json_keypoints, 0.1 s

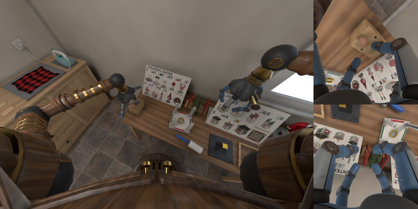R 423 -405 377, 0 1 -100, 82 57 0, 54, tips 0 -36 179, 37 0 179, 0 37 179, -37 0 179. L 585 202 167, 16 -7 -98, 41 91 0, 44, tips 0 32 179, 144 0 159, 0 -32 179, -144 0 160. Base. Head 0 57. Camera 105 -1 868, 54 0 -84, 0 -100 0
{"right": {"points": [423.4, -405.6, 496.5, 393.0, -425.8, 376.4, 453.4, -383.9, 376.6], "thumb": [0.0, -36.4, 179.2], "index": [36.6, 0.3, 178.7], "middle": [-0.1, 36.7, 178.7], "ring": [-36.7, 0.0, 178.8]}, "left": {"points": [566.1, 210.8, 285.0, 598.5, 231.3, 166.9, 572.1, 173.2, 166.8], "thumb": [0.0, 31.8, 178.9], "index": [144.2, 0.0, 159.3], "middle": [0.0, -31.6, 179.1], "ring": [-143.7, 0.0, 159.7]}, "base": [0.0, 0.0, 0.000], "head": [-0.001, 0.993]}

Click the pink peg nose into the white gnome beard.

{"right": {"points": [423.4, -405.7, 496.4, 393.0, -425.9, 376.4, 453.4, -384.0, 376.5], "index": [36.9, 0.3, 178.8], "middle": [-0.1, 37.3, 179.1], "ring": [-37.2, 0.0, 179.1]}, "left": {"points": [565.6, 211.5, 280.2, 598.0, 232.3, 162.1, 571.4, 173.8, 162.0], "thumb": [0.0, 32.2, 178.9], "index": [145.5, 0.0, 158.1], "middle": [0.0, -32.0, 179.3], "ring": [-146.3, 0.0, 157.2]}, "base": [0.0, -0.1, 0.000]}
